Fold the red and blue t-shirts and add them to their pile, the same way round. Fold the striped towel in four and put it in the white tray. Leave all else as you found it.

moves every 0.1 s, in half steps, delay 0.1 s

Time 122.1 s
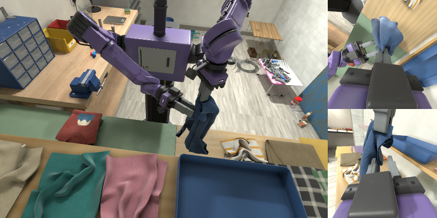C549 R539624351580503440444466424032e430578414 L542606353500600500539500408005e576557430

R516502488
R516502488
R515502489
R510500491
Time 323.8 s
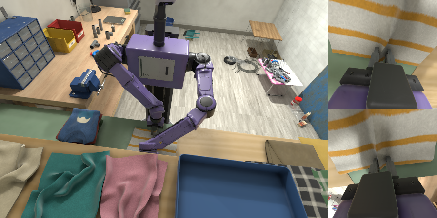C549 R502725389499599490401500512024e450606405 L495725341501600510599500488022e561650382

R500508500500500500490
R500500497500500500490 L500502497
R500502497500500500505
L500502497500500500500
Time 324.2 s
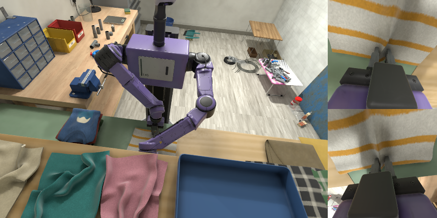C549 R502725389499599490401500512019e450605405 L495724341501600510599500488021e561650382

L499504499500500500503
L500504500
R499504499500500500497 L500506500500500500495
R499506499500500500509
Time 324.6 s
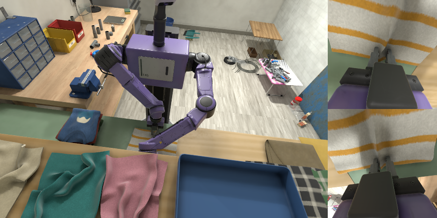C549 R502725389499599490401500512023e450605405 L495724340501600510599500488024e561650382

L500508500
R500508500 L500510500
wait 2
R499508499
L500510500
R499508499503500500493 L500510500501500499494
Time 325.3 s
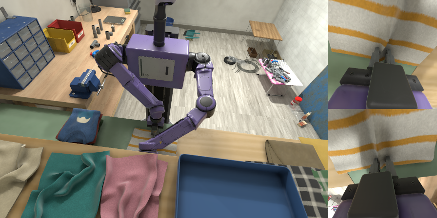C549 R502725389499599489401500512022e450605405 L495725340501600509599500489020e561650382

hold
hold
R499510499500500500500
R500508500500500500493 L500510500501500501493
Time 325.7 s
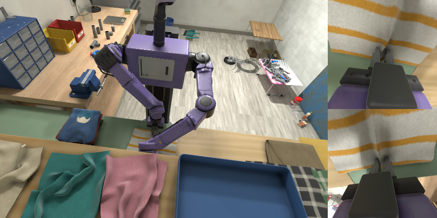C549 R502725389499599490401500512017e450606405 L495725340501600510599500489017e561650382

hold
hold
L500512500
R497510500
R497510500500500500490 L500510500501500499490
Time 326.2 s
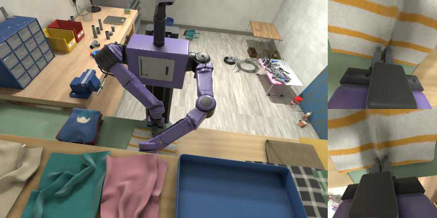C549 R502725389499599490401500512014e450606405 L495725340501600510599500489014e561650382

R497508500
R499508499503500500497 L501510499501500499497
R499510499503500500500
hold
